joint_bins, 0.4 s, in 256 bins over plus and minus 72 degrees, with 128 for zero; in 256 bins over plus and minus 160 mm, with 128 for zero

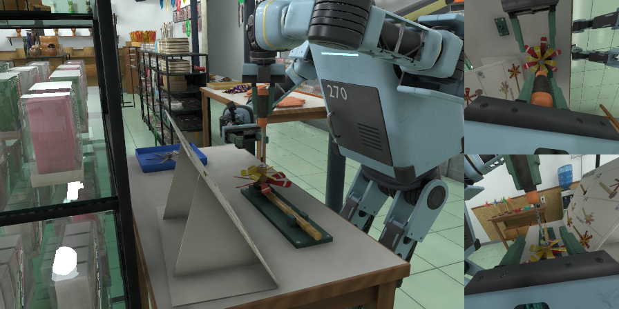R joints 44 49 -51 113 -40 39 -92, 379 -60 150, 2 100 0, 100 -2 1, 70. L joints 124 14 -91 109 103 -88 -18, 374 -2 250, 2 1 -100, -93 37 -1, 29. Torso joints 462. Base. Camera 800 932 432, -32 -90 -29, -94 34 -2

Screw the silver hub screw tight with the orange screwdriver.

128 128 128 128 128 128 128 161 136 127 121 127 132 135 212 0 127 128 128 128
